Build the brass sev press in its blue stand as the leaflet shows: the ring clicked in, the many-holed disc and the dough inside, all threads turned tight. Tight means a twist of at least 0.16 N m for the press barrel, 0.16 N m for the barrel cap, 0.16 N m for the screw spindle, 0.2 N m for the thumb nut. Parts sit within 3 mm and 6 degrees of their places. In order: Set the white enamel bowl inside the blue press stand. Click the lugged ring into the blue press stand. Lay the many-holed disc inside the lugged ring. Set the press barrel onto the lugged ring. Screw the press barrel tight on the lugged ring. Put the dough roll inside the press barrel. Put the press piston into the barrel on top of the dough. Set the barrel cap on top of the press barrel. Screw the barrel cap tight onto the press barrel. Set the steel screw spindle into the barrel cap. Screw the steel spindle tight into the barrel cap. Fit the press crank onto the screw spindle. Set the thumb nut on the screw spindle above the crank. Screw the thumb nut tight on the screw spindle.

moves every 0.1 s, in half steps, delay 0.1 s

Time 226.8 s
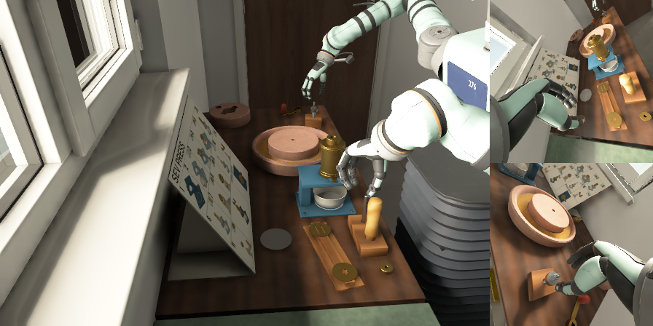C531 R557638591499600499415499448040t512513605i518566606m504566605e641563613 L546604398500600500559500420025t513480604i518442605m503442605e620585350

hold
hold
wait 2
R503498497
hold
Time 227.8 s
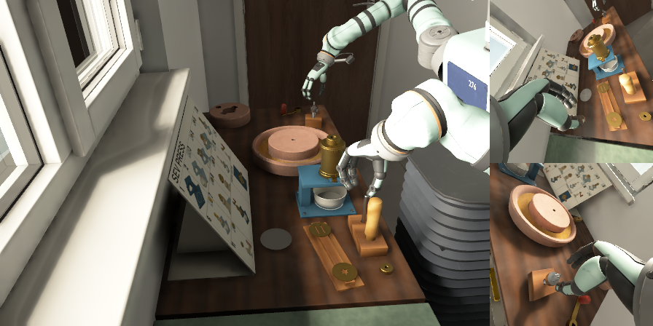C531 R557638591500600499415499448040t512513605i518566606m504566605e641563613 L546604398500600500559500420025t513480604i518442605m503442605e620585350

R502542499502498499500
R503544500
R503536500
R503524500
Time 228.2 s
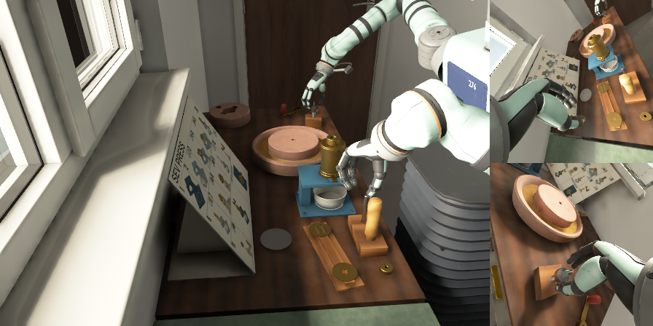C531 R557648590501600500415501447040t512513605i518566606m504566605e637565613 L546604398500600500559500420025t513480604i518442605m503442605e620585350

R503512500
hold
hold
Rt500505500i500497500m500497500
Rt500510500i500491500m500491500
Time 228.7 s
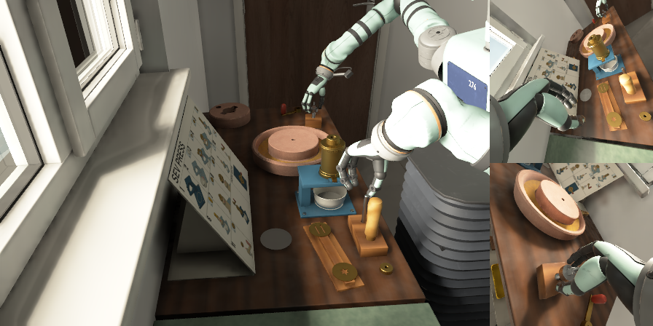C531 R557651590501600500415501447040t512513605i518566606m504566605e635565613 L546604398500600500559500420025t513480604i518442605m503442605e620585350

Rt500512500i500487500m500488500
Rt501503499i500498499m500499499
Rt501510498i500495499m500498499
Rt502518494i499491497m500496498
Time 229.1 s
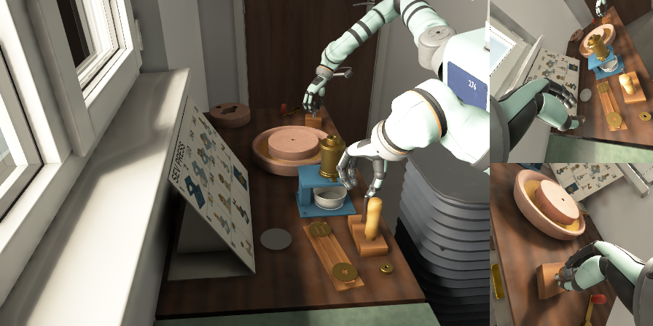C531 R557651590501600500415501447024t512521605i518557606m504558606e635565613 L546604398500600500559500420025t513480604i518442605m503442605e620585350

Rt502522493i499486496m500493498
Rt502519493i499486496m500493498
Rt501519493i500485495m500492497
Rm500492498
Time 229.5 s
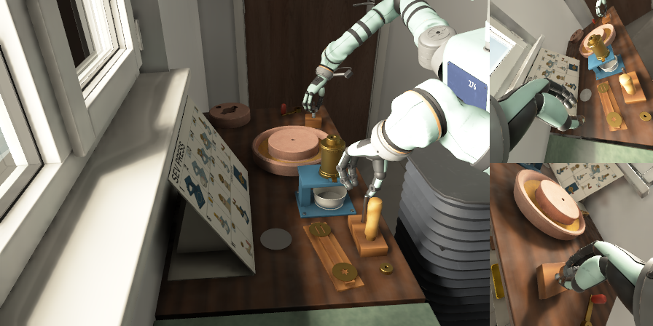C531 R557651590501600500415501447021t513524604i517558605m504558605e635565613 L546604398500600500559500420025t513480604i518442605m503442605e620585350

hold
hold
hold
hold
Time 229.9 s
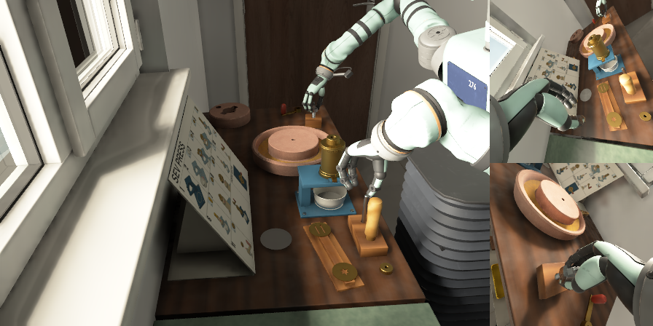C531 R557651590501600500415501447021t512524604i518557605m503558605e635565613 L546604398500600500559500420025t513480604i518442605m503442605e620585350

R502476499
R502454496
R501438480
R500428460
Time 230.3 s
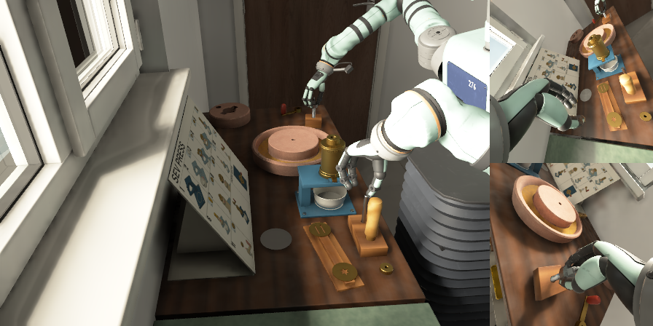C531 R557645590501600500415501447021t512524604i518557605m503558605e637564613 L546604398500600500559500420025t513480604i518442605m503442605e620585350

R498436433500498500500
R496452413500496500500
R495460403
R496458400497496500500
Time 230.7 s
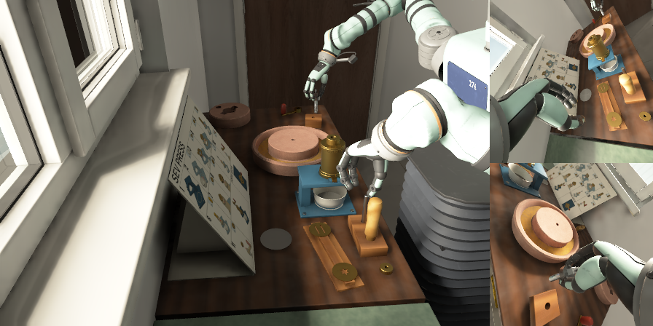C531 R555633574501600501416501446021t512524604i518557605m503558605e638562612 L546604398500600500560500420025t513480604i518442605m503442605e620585350

R497458402
R497458402498496501500
R497458402
R497460402498496501500
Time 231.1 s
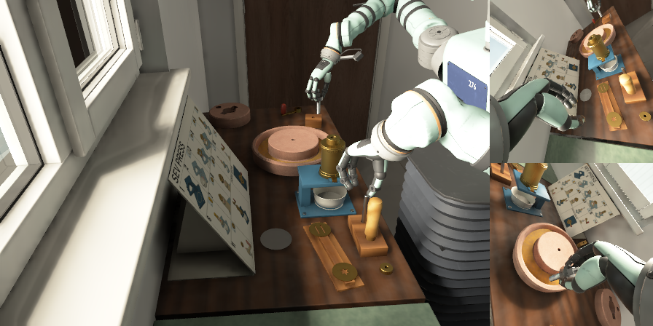C531 R554624553500600501417501444021t512524604i518557605m503558605e629563612 L546604398500600500559500420025t513480604i518442605m503442605e620585350

R496460400e418498482
R495458403497496500500
R497456402
R497458402500498500500
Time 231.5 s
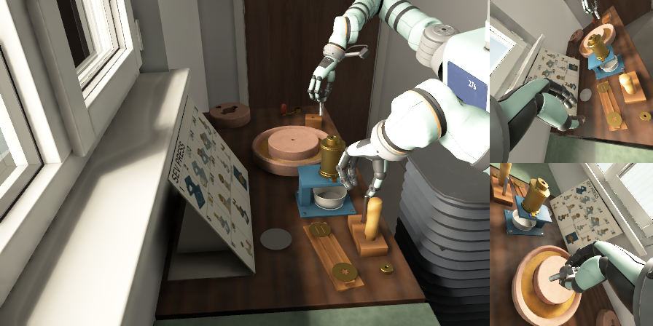C531 R552616531500600500419500441021t512524604i518557605m503558605e612563609 L546604398500600500560500420025t513480604i518442605m503442605e620585350

R497458402498496501500
R497458405498496501500
R497460405498496501500
R498458403498496501500t503520493m501492496
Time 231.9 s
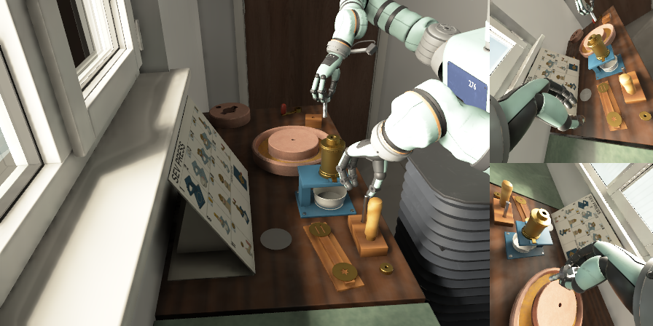C531 R551607509500600501420500440021t512524604i518557605m503558605e592560597 L546604398500600500559500420025t513480604i518442605m503442605e620585350

R498458403
R497458405498496501500
R497458405e458470412
R495460406498496501500e467470410
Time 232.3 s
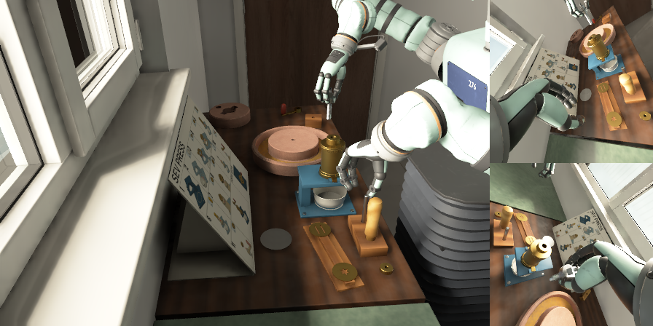C531 R549599488500600501422500437021t513524604i519557605m504557604e579554579 L546605397500600500560500420025t513480604i518442605m503442605e620585350

R498468412
R498482425498496501500
R499504456
R499522487
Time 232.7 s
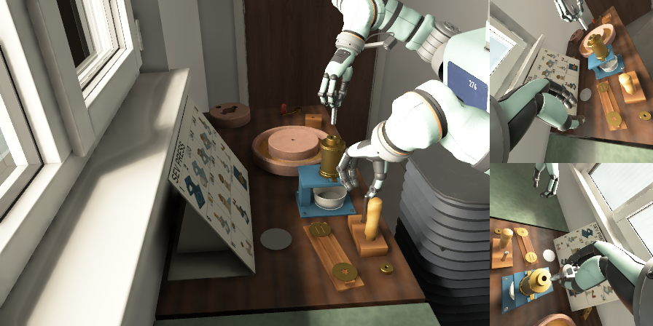C531 R548594469500600501424501435021t513524604i519557605m504557604e572549560 L546605397500600500559500420025t513480604i518442605m503442605e620585350

R501518504497500500500
hold
hold
hold
